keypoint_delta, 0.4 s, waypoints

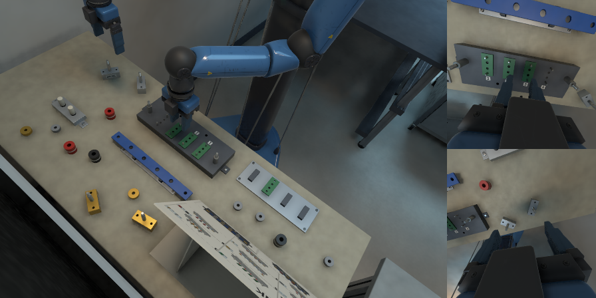R -269 606 746, 0 100 0, -72 0 69, 94. L -38 695 528, 0 100 0, -78 0 63, 36. Base. Camera 1588, 11 84 53, 99 -13 0

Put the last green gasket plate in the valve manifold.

R501500500499500500499499500 L638488421497501502505501497 B500500500
